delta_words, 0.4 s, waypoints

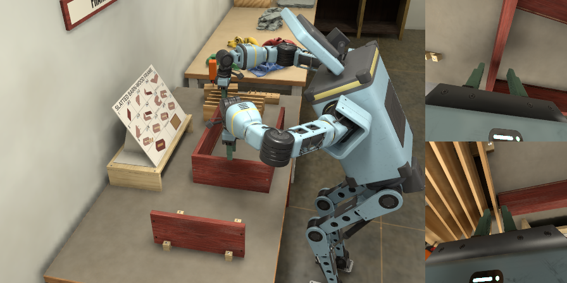R 26 965 1861, -2 100 -2, -22 -2 -98, 25. L 41 945 1360, 0 100 1, 26 -1 97, 50. Base. Camera 1117, -2 55 84, 100 3 0

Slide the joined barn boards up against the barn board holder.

R left 1 down 17 away 6 tipaway 1 cw 1 tipright 1 close 1 L left 7 down 44 away 3 tipaway 0 B500500500
